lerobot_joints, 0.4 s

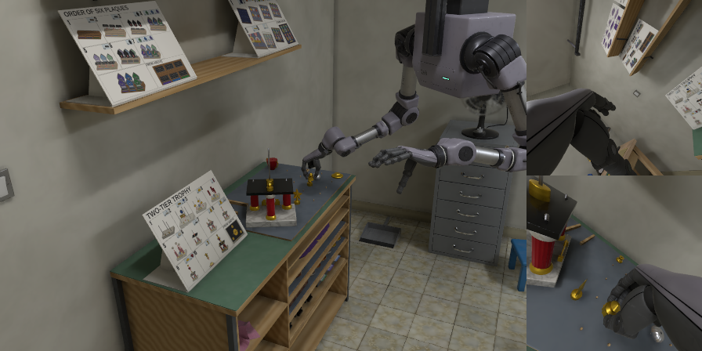R joints -18 21 90 -14 -50 65, 346 -471 123, 0 1 -100, 68 -73 0, 18, tips 14 30 124, 22 64 126, 5 62 125, -12 42 56, -28 40 51. L joints -30 12 136 0 -20 0, 420 286 427, 76 4 -65, -65 20 -73, 96, tips 15 12 123, 26 -105 124, 5 -106 125, -16 -106 122, -40 -102 103. Torso joints 681. Base. Camera 1111 1415 975, -25 -89 -38, -96 29 -4
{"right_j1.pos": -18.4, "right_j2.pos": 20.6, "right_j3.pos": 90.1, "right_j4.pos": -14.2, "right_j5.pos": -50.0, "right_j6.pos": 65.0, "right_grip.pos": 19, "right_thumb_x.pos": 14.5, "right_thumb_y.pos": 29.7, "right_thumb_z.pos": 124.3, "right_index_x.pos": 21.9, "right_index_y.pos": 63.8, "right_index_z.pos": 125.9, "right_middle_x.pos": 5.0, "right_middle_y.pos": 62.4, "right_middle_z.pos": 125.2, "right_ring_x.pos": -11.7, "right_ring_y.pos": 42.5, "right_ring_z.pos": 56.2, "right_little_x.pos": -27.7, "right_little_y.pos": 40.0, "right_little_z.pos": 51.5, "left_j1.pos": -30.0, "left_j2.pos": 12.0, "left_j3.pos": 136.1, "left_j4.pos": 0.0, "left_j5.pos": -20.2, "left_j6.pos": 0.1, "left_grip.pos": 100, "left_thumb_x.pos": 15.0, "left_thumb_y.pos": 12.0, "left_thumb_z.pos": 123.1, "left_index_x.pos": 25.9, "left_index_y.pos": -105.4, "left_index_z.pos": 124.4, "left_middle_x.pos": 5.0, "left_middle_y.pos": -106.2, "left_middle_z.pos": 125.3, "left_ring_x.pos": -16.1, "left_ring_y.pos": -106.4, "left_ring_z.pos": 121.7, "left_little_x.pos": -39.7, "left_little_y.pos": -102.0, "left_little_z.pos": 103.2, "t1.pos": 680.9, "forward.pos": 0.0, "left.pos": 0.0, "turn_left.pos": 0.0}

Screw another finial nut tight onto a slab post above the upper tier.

{"right_j1.pos": -18.1, "right_j2.pos": 24.0, "right_j3.pos": 95.9, "right_j4.pos": -1.4, "right_j5.pos": -47.0, "right_j6.pos": 43.9, "right_grip.pos": 4, "right_thumb_x.pos": 18.4, "right_thumb_y.pos": 58.1, "right_thumb_z.pos": 113.1, "right_index_x.pos": 20.9, "right_index_y.pos": 46.7, "right_index_z.pos": 119.8, "right_middle_x.pos": 5.0, "right_middle_y.pos": 49.6, "right_middle_z.pos": 120.0, "right_ring_x.pos": -11.6, "right_ring_y.pos": 42.5, "right_ring_z.pos": 56.1, "right_little_x.pos": -27.5, "right_little_y.pos": 40.0, "right_little_z.pos": 51.4, "left_j1.pos": -29.9, "left_j2.pos": 11.9, "left_j3.pos": 136.1, "left_j4.pos": 0.1, "left_j5.pos": -20.3, "left_j6.pos": -0.1, "left_grip.pos": 100, "left_thumb_x.pos": 15.0, "left_thumb_y.pos": 12.0, "left_thumb_z.pos": 123.1, "left_index_x.pos": 25.9, "left_index_y.pos": -105.4, "left_index_z.pos": 124.4, "left_middle_x.pos": 5.0, "left_middle_y.pos": -106.2, "left_middle_z.pos": 125.3, "left_ring_x.pos": -16.1, "left_ring_y.pos": -106.4, "left_ring_z.pos": 121.7, "left_little_x.pos": -39.7, "left_little_y.pos": -102.0, "left_little_z.pos": 103.2, "t1.pos": 680.9, "forward.pos": 0.2, "left.pos": 0.2, "turn_left.pos": 0.0}
